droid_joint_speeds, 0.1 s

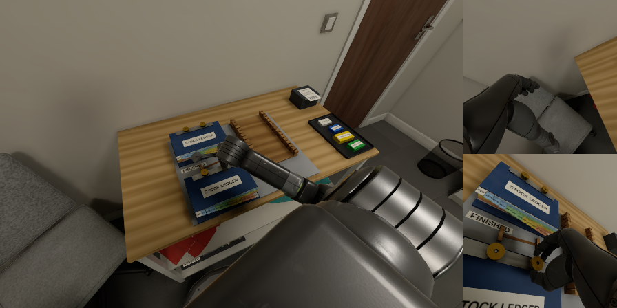R joints 6 32 -17 120 4 -92 53, 407 -292 83, -1 -1 -100, 88 -48 -1, 25, tips 15 27 124, 24 68 126, 6 66 125, -10 43 56, -22 42 51. L joints 86 34 -50 97 58 -106 47, 525 173 441, 0 0 -100, -100 0 0, 96, tips 15 12 123, 21 -106 124, 4 -106 125, -13 -107 122, -28 -104 102. Torso joints 375. Base. Head -38 50. Camera 53 -48 663, 50 -40 -77, -62 -79 0

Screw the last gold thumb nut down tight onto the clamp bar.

[-0.09, 0.86, 0.05, -0.22, 1.69, 1.35, -1.74, 0.74, 0.000, 0.000, 0.000, 0.000, 0.000, 0.000, 0.000, 0.000, 0.000, 0.000, 0.000, 0.000, 0.000, 0.000, 0.000, 0.00, 0.00, 0.00, 0.00, 0.00, 0.00, 0.00, 0.00, 0.000, 0.000, 0.000, 0.000, 0.000, 0.000, 0.000, 0.000, 0.000, 0.000, 0.000, 0.000, 0.000, 0.000, 0.000, 0.000, 0.000, 0.000, 0.00, 0.00, 0.00]
